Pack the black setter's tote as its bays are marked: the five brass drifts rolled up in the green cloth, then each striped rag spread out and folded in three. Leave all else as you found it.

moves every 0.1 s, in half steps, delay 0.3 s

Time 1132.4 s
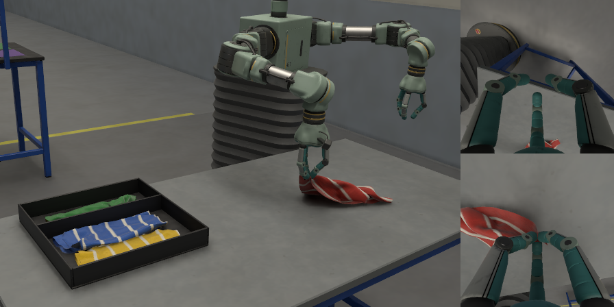C520 R558642597500600500403500524003t500491646i508505646m491505647e504572642 L667633731495600503600505493031t500524647i520489647m479488647e669569800

R488498507500504500500
R477500509500508500500
R466502511500510500500
R455504514499512502500
R449506517499514502500
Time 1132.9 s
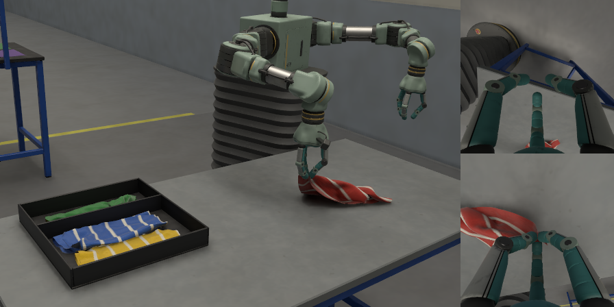C520 R557642598500600501403500525003t500491646i508505646m491505647e502572642 L667633731495600503600505493031t500524647i520489647m479488647e669569800

R446508517500516500500
R443508518500518500500
R442508520500518500500
R442508520500518500500
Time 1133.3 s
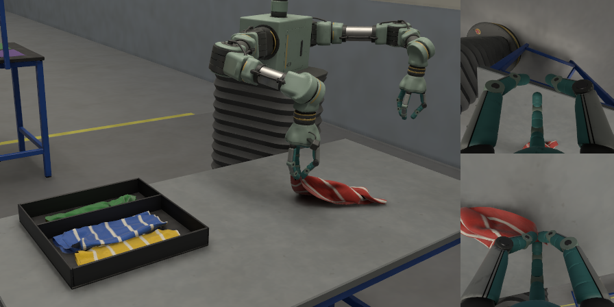C520 R551643599500600500405500531003t500491646i508505646m491505646e497573643 L667633731495600503600505492031t500524647i520489647m479488647e669569800

R442508520500518500500
R443508522500518500500
R443506522499516502500
R443506525499516502500
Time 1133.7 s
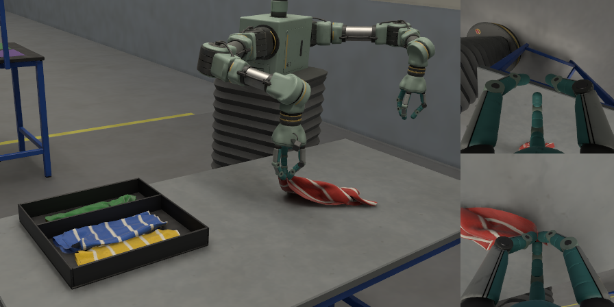C520 R541645602500600500409500541003t500491646i508505646m491505646e486575647 L667633731495600503600505493031t500524647i520489647m479488647e669569800

R445504526500516500500
R445504529500514500500
R447504530500514500500
R447504530500514500500
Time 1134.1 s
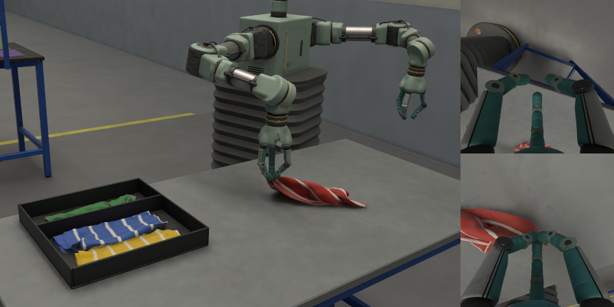C520 R533647604499600500413500549003t500491646i508505646m491505646e479576650 L667633731495600503600505493031t500524647i520489647m479488647e669569800

R446504532500514500500
R446504532500514500500
R448504533500514500500
R448502533500514500500e459512533
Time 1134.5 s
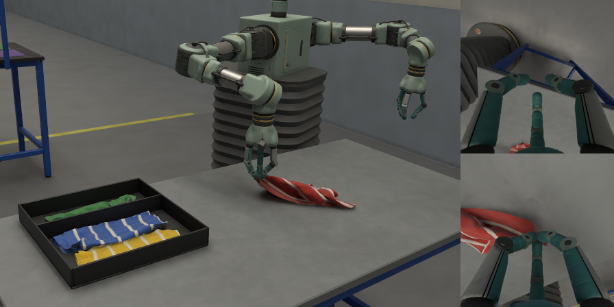C520 R523648609500600500417500556003t500491646i508505646m491505646e469577656 L667633731495600503600505493031t500524647i520489647m479488647e669569800

R448502533500512500500
R449502531500514500500
R452504531500512500500
R456502527500512500500
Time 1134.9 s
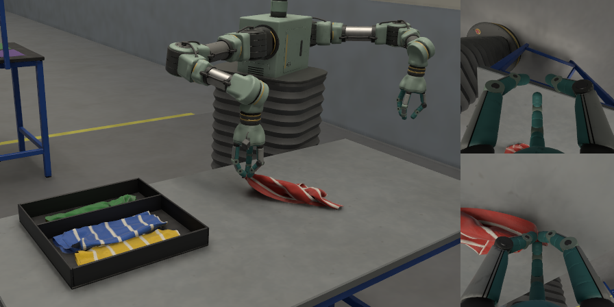C520 R514649614500600500422500563003t500491646i508505646m491505646e461578662 L667633731495600503600505493031t500524647i520489647m479488647e669569800

R467502521
R479500515500506500500
R487498508
hold
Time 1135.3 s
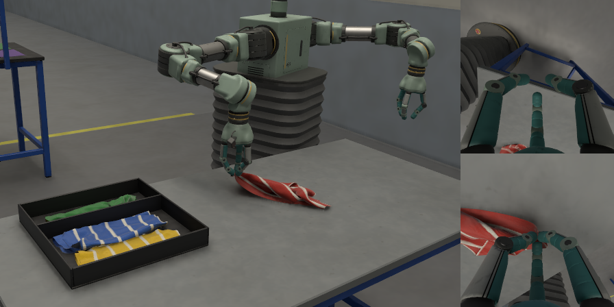C520 R507650618500600500426500567003t500491646i508505646m491505646e457579666 L667633731495600503600505493031t500524647i520489647m479488647e669569800

hold
hold
hold
hold
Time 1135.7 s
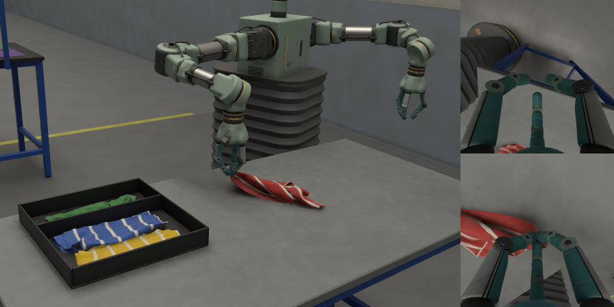C520 R505651620500600500428500569003t500491646i508505646m491505646e455579668 L667633731495600503600505493031t500524647i520489647m479488647e669569800

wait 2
R502496501
R503496502
R505496503 B500499499
R506498506 B499498499
R507498504 B499497499
R508498505 B499497499
R512496508 B499496498
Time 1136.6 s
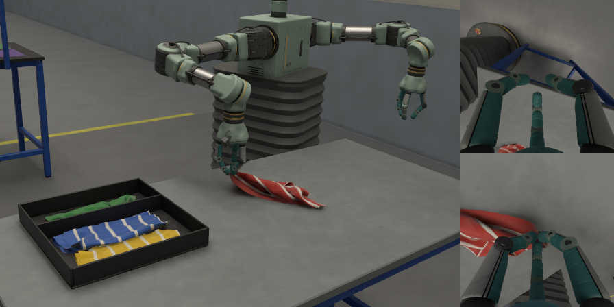C520 R505650620500600500428500569003t500491646i508505646m491505646e455579668 L667633731495600503600505492031t500524647i520489647m479488647e669569800

R515496510500498500500 B498496498
R516496508 B498495498
R518496509 B498495497
R520496510 B498494497
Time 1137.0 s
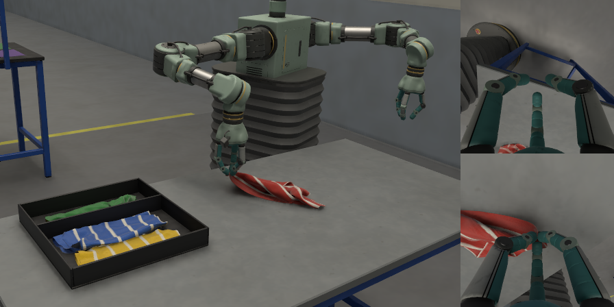C520 R504651619500600500428500570003t500491646i508505646m491505646e453579666 L665633729495600503600505492031t500524647i520489647m479488647e667569798

R521498511500498500500 B498493497
R526498512 B498493497
R527498513 B498493496
R530496512500498500500 B497492496
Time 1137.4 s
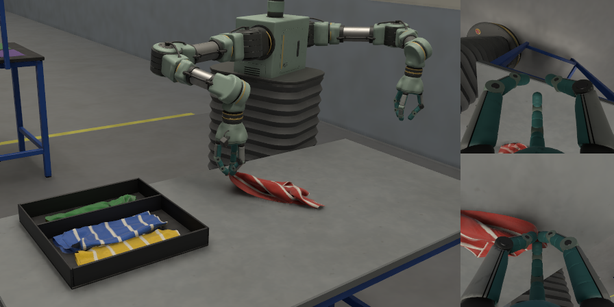C520 R504650619500600500428500570003t500491646i508505646m491505646e452579665 L663633727495600503599505491031t500524647i520489647m479488647e666569796

R531496515 B497491496
R531496515498498499500 B497491496
R533496515498496499500 B497490495
R538496515 B496489495
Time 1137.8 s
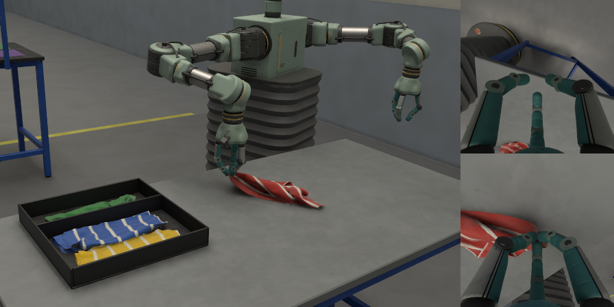C520 R504651619499600500428499570003t500491646i508505646m491505646e450579662 L660633723495600503599505490031t500524647i520489647m479488647e663569793

R540498516500496500500 B496489495
R540498519 B496489494
R542496520 B496489494
R545496519500498500500 B496488494
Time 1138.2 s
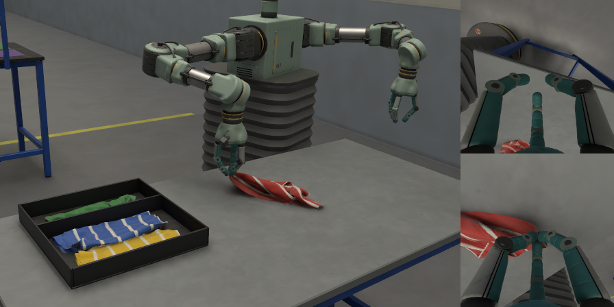C520 R504650619500600500428500569003t500491646i508505646m491505646e447578658 L655633719495600503599505489031t500524647i520489647m479488647e660569788

R545496519500496500500 B496488494
R546496518 B495487494
R546496521500496500500 B495487494
R548496522500496500500 B495486494
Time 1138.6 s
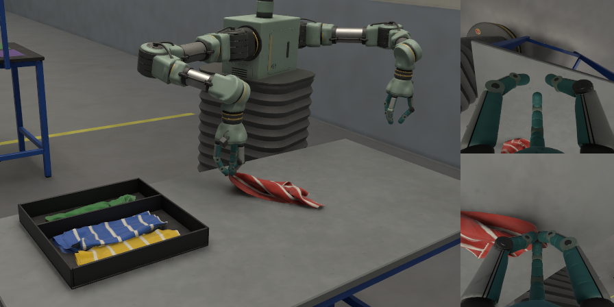C520 R504651619500600500428500570003t500491646i508505646m491505646e443578652 L649633713495600503599505487031t500524647i520489647m479488647e655569782

R550496523 B496486493
R552496522500496500500 B495485493
R555498522500496500500 B495485493
R555498522 B495485493
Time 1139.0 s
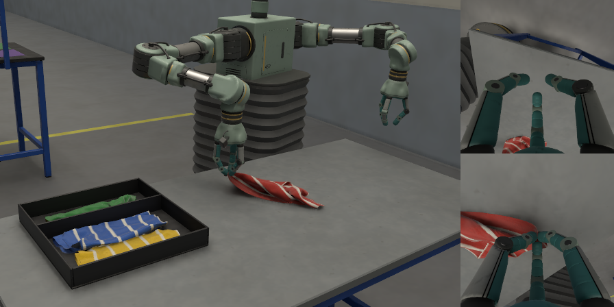C520 R503650619499600500428500569003t500491646i508505646m491505646e441577648 L643633708495600503599505485031t500524647i520489647m479488647e651569777

R556496524501496498500 B495485492
R557496525501496498500 B494485492
R557496525498496499500e548494469 B494485493
R559496524498496499500e552492467 B495484493
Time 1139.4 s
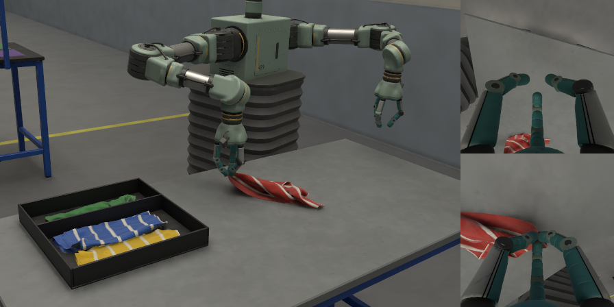C520 R503651618499600500428499570003t500491646i508505646m491505646e439577642 L636633702495600504598505483031t500524647i520489647m479488647e645569771

R559496524498496499500e555490467 B495484492
R559498524500496500500e558488469 B494484492
R559498524500496500500 B494484492
R559496526500494500500 B495483492
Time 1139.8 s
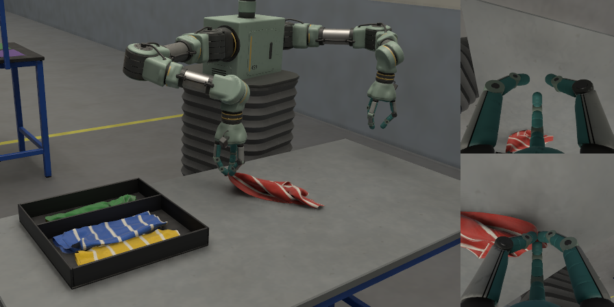C520 R504650618500600500428500569003t500491646i508505646m491505646e437575634 L628633695496600504598505480031t500524647i520489647m479488647e638569763

R562496526 B495483492
R563496524500496500500 B494483492
R562496526500496500500 B494483492
R561496528500496500500e566492476 Le498502496 B494483492
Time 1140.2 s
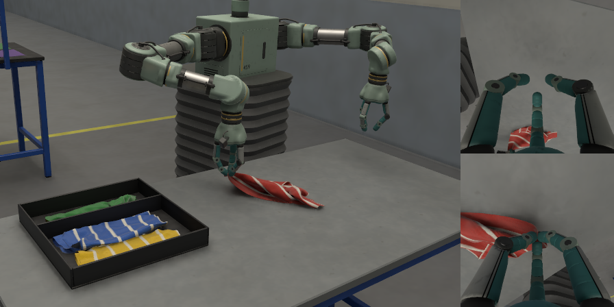C520 R503651618499600500428500569003t500491646i508505646m491505646e436574627 L619633688496600504597505478031t500524647i520489647m479488647e631568756

R561496528500496500500 B494483492
R562496526500496500500 B494483492
R562496526500496500500 B494484492
R563496524499494497500 B494484492
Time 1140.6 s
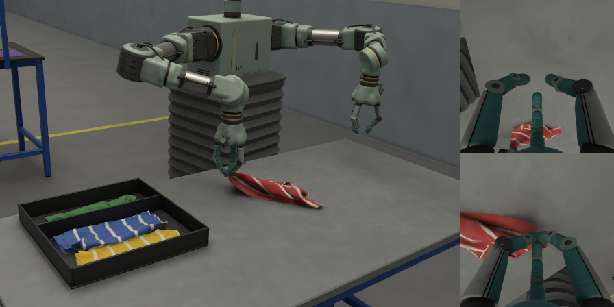C520 R503651618499600500428499569003t500491646i508505646m491505646e436574622 L612633682496600504597505476031t500524647i520489647m479488647e626568751

R562498526 B494483492
R559498526500496500500 B495483492
R557498525500496500500 B495484492
R560496525500496500500 B494484492
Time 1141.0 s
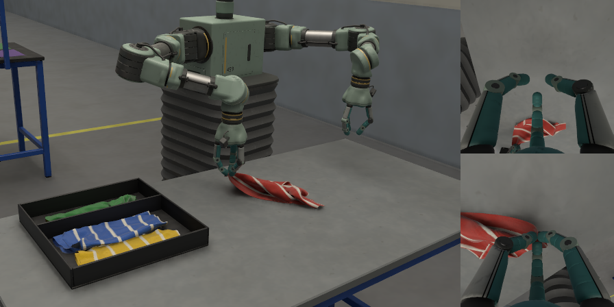C520 R504650618500600500428500569003t500491646i508505646m491505646e435573616 L602633675496600504596505473031t500524647i520489647m479488647e617568742

R562496526500496500500 B494484492
R559496526500496500500 B494484492
R557496525500496500500 B495484492
R557498525500496500500 B495484493
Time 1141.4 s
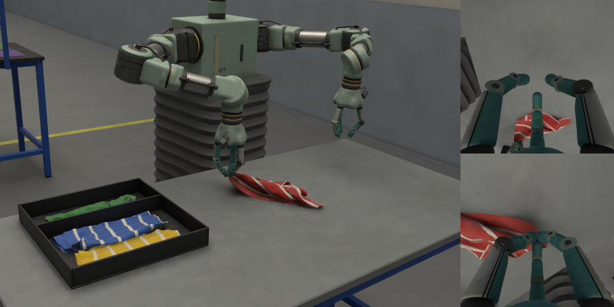C520 R504650618500600500428500569003t500491646i508505646m491505646e436573612 L594633669496600504596505471031t500524647i520489647m479488647e610568736

R557498523498496499500 B495485493
R557498523498496499500 B494485493
R554496523498496499500 B495485492
R553496525500496500500 B495485493
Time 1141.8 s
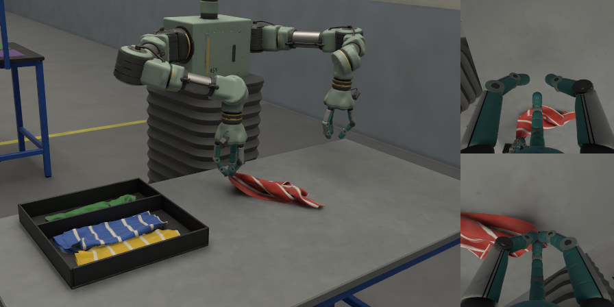C520 R504651617499600500428499569003t500491646i508505646m491505646e436573609 L586633664496600504595505469031t500524647i520489647m479488647e605568732

R551496524500496500500 B495486493
R551498521500496500500 B495486494
R551496521500496500500e556496503 B496487493
R548496522 B496487494
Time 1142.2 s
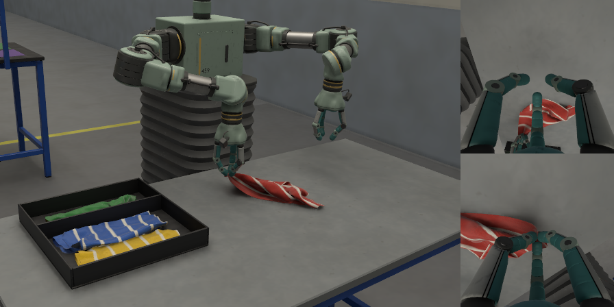C520 R504651617500600500428500569003t500491646i508505646m491505646e436574607 L578633659496600504594505467031t500524647i520489647m479488647e599568726

R546496521500496500500 B495488494
R546498521 B495488494
R544498521 B496488494
R543496518498496499500 B497488495
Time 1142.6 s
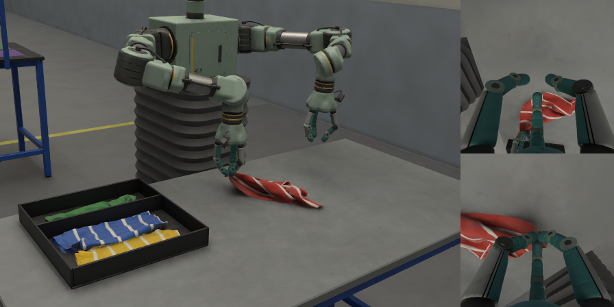C520 R504650617499600500428500569003t500491646i508505646m491505646e437573605 L571633655496600504594505465031t500524647i520489647m479488647e593568721

R540498516 B496489495
R538498515 B496490495
R536498518500498500500 B497490495
R534496517500498500500 B497491495
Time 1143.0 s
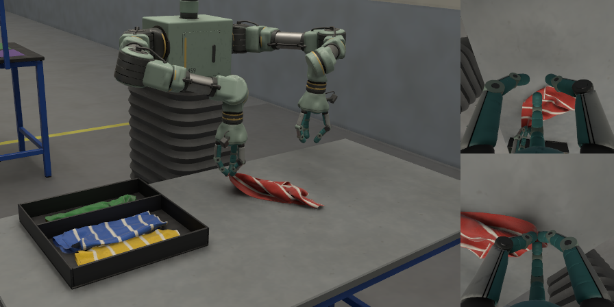C520 R504650618500600500427500569003t500491646i508505646m491505646e437574605 L565633651496600504593505464031t500524647i520489647m479488647e587568717

R533498515 B497491496
R532498513500498500500 B497492496
R529496514500498500500 B497492496
R527496513 B497493496
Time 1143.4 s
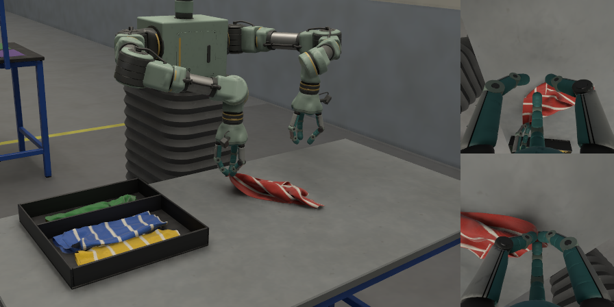C520 R504651618499600500428500569003t500491646i508505646m491505646e437574605 L559633648496600504592505462031t500524647i520489647m479488647e583568714

R523496512500498500500 B498493497
R521498511 B498494497
R521498509500498500500 B498494497
R519498508 B498495498
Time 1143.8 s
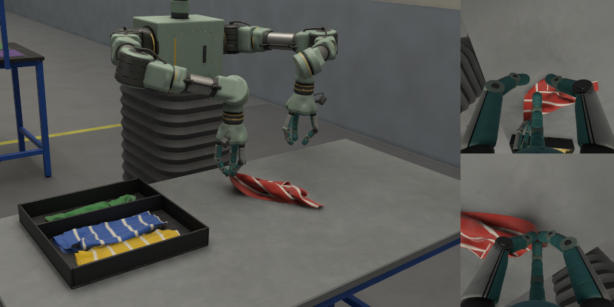C520 R504650618499600500428500569003t500491646i508505646m491505646e438574605 L555633646496600504592505461031t500524647i520489647m479488647e578568711

R518496509 B499495498
R515496510498498499500 B499496498
R512496508 B499497498
R508498505 B499498499
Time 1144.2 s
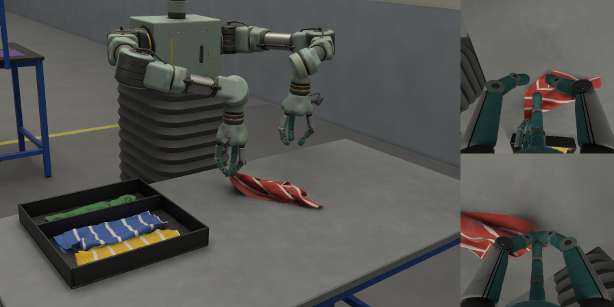C520 R505651618499600500427499569003t500491646i508505646m491505646e438574605 L552633645496600504592505460031t500524647i520489647m479488647e576568709

R508496505 B499498499
hold
R502498504
R501498503
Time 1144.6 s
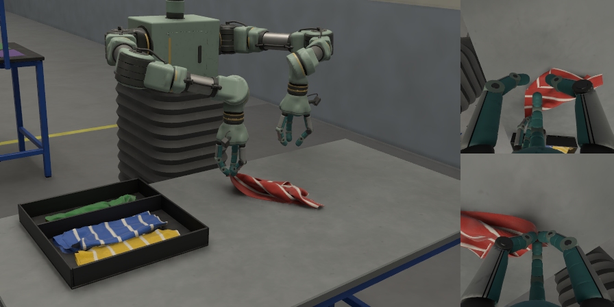C520 R505650618500600499427500569003t500491646i508505646m491505646e438574605 L550633644496600504592505460031t500524647i520489647m479488647e575568708

hold
hold
hold
hold
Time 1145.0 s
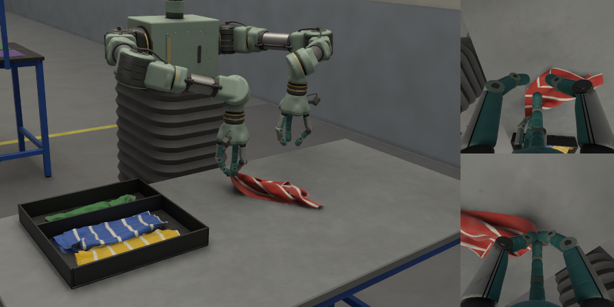C520 R505650618500600499427500569003t500491646i508505646m491505646e438575605 L550633644496600504591505460031t500524647i520489647m479488647e574568708

hold
L497498501500504500500
L497500498500508500500
R497498501501502498500 L493504496498516499500
R497498501502504497500 L493506493498522499500
R497498501502504494500 L489510491498530499500
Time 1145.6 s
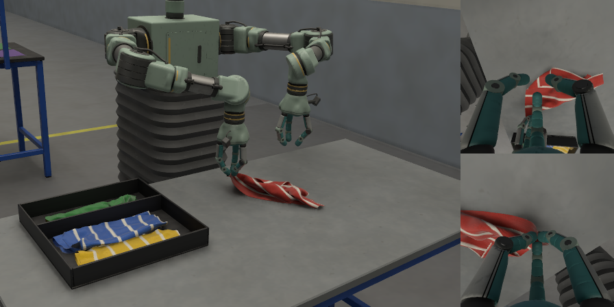C520 R505650618500600499427500569003t500491646i508505646m491505646e438575605 L550633644496600505591505459031t500524647i520489647m479488647e574568708

R497498501502504494500 L487510487497536501500
R497500501503506492500 L487512484496542499500
R496500502504506493500 L487512484496544499500
R496500502504506493500 L487514484497544498500
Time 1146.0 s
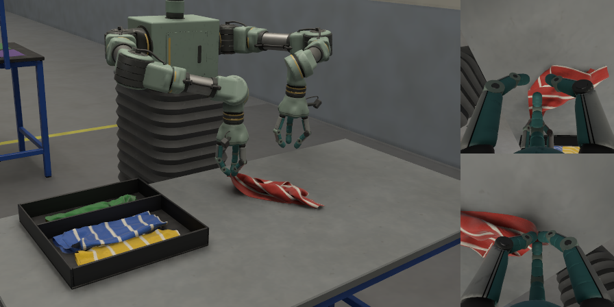C520 R505650618502600500428501570003t500491646i508505646m491505646e437575605 L549635642497600504585505448031t500524647i520489647m479488647e573568706

R496498502504506493500 L487514484497542498500
R497498501502506494500 L487514484498542499500
R497498501502506494500 L487512484497542501500
R497498501502504494500 L487512484497544501500
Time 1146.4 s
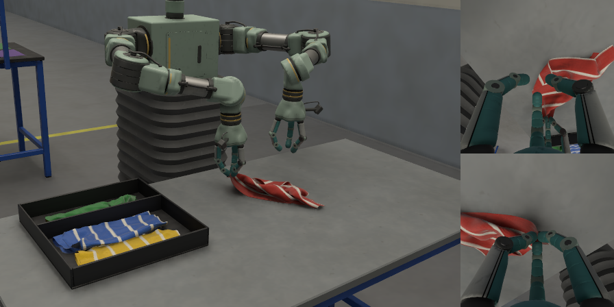C520 R505651618505600502431502572003t500491646i508505646m491505646e434577604 L547637639499600503570503429031t500524647i520489647m479488647e572569704

R497500501504504493500 L488514485496544499500m501500500
R497500501504504493500 L487514487496542499500
R498500503504506493500 L487516487496542499500
R499498502503506492500 L484518487498542499500
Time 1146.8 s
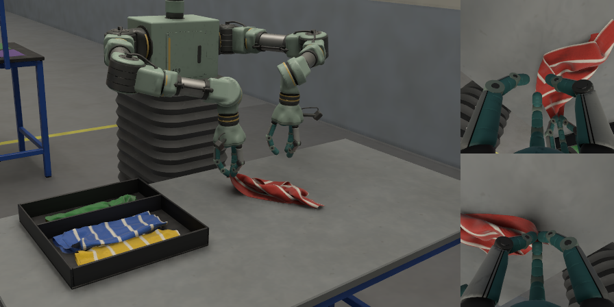C520 R505651618509600503433504574003t500491646i508505646m491505646e432578604 L545640636499600502551502414031t500524647i520489647m479488647e569569701

R497498501503506492500 L483522486498544499500
R497498501503506492500 L483526486498544499500
R497498501503504492500 L482528488498542499500
R496498502503504492500 L483526489500538500500
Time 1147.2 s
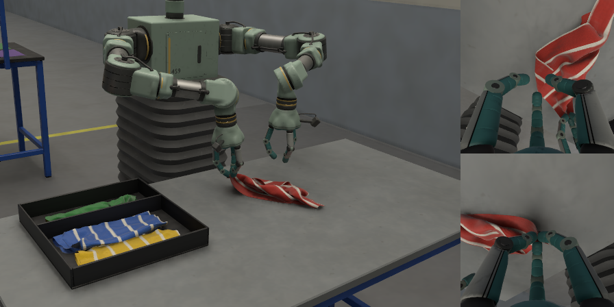C520 R505651618513599505435504576003t500491646i508505646m491505647e429580603 L543643633500600500529500404030t500524647i520489647m480488647e568571699

R496498502504504493500 L485524493500534500500
R498498503 L489518495499526502500
R501498503502502497500 L492512497499518502500
hold
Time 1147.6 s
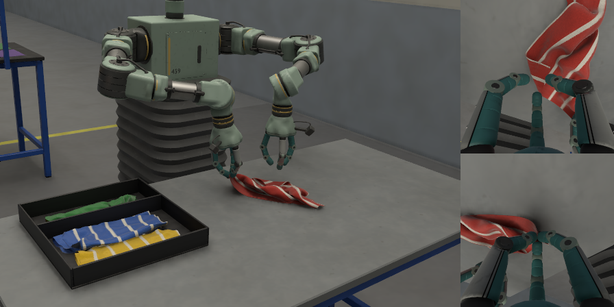C520 R504651617517598507438506578003t500491646i508505646m491505647e426581603 L540648631500600500506500400030t500524647i520489647m480488647e565573696

hold
hold
hold
hold
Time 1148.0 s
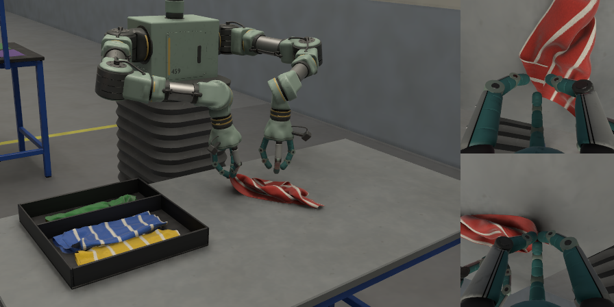C520 R505652617519598508439506579003t500491646i508505646m491505647e424582603 L539650630500600500495500400030t500524647i520489647m480488647e564574694

hold
R499498502
R497498501 L501498498
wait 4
L499498504
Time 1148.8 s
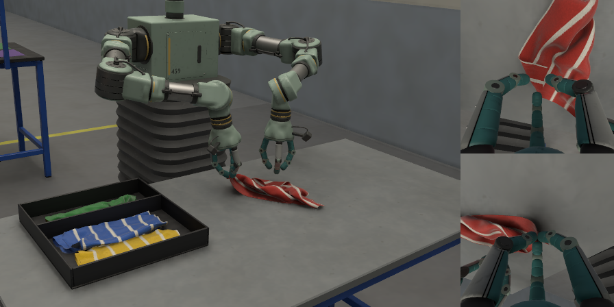C520 R504652617519598508439506579003t500491646i508505646m491505647e424582603 L539650629500600500495500400030t500524647i520489647m480488647e564574694

L499502504t500499499i498501499m502501499
L498510503498498499500t500499500i499500500m501501500
L498516503501496498500i499501500
L495524504501494498500t500496499i495503498m504503498
L495530504500492500500t500499500i499500500m500501500
L495534504i501500500
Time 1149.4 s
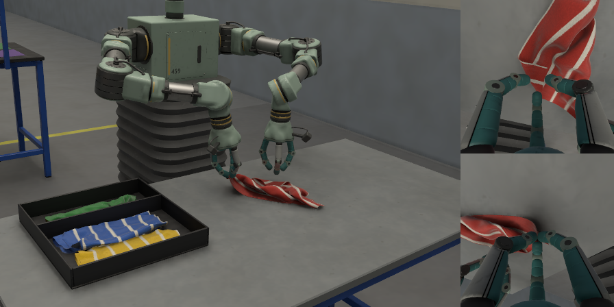C520 R504652617519598508439506579003t500491646i508505646m491505647e424582603 L539652629500600500496500400028t500523647i519489647m481489647e564575694

L498534503498496499500m498499501
L498530503
L498526503
L498518503
